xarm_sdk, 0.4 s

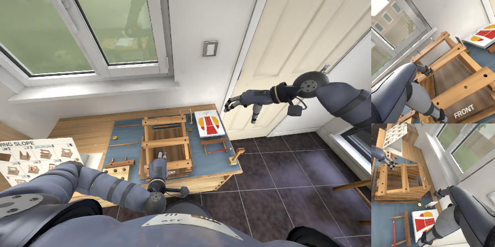R 495 -181 1171, 5 13 -99, 37 92 14, 96, tips 15 -12 123, 24 106 124, 7 107 125, -10 40 66, -22 39 60. L 327 135 943, 39 8 -92, -89 -21 -40, 96, tips 15 12 123, 23 -105 125, 6 -106 126, -10 -40 67, -21 -38 62. Base. Head 6 52. Camera 125 8 1559, 61 6 -79, 11 -99 0
right.set_servo_cartesian([494.7, -181.4, 1171.4, 172.2, 0.0, 157.8])
right.set_gripper_position(850)
right.move_thumb(15.5, -12.5, 123.0)
right.move_index(23.6, 105.9, 124.2)
right.move_middle(6.7, 106.5, 125.1)
right.move_ring(-9.9, 40.4, 66.4)
right.move_little(-21.5, 38.7, 59.5)
left.set_servo_cartesian([326.6, 135.1, 943.3, -156.6, -0.3, -77.0])
left.set_gripper_position(850)
left.move_thumb(14.7, 11.7, 123.1)
left.move_index(23.4, -105.1, 124.5)
left.move_middle(6.2, -106.4, 125.6)
left.move_ring(-9.8, -40.2, 66.8)
left.move_little(-21.4, -38.2, 62.1)
base.move(0.0, 0.0, 0.0)
head.move(6.0, 52.1)

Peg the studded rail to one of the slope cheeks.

right.move_thumb(15.5, -12.5, 123.1)
right.move_index(23.7, 105.9, 124.4)
right.move_middle(6.8, 106.6, 125.1)
right.move_ring(-10.0, 40.6, 66.3)
right.move_little(-21.4, 38.7, 59.5)
left.set_servo_cartesian([340.0, 196.6, 932.4, -161.4, -1.9, -78.9])
left.set_gripper_position(596)
left.move_thumb(14.8, -8.1, 124.1)
left.move_index(23.2, -86.1, 125.0)
left.move_middle(6.2, -87.7, 124.7)
left.move_ring(-9.5, -39.9, 66.7)
left.move_little(-20.7, -38.6, 59.3)
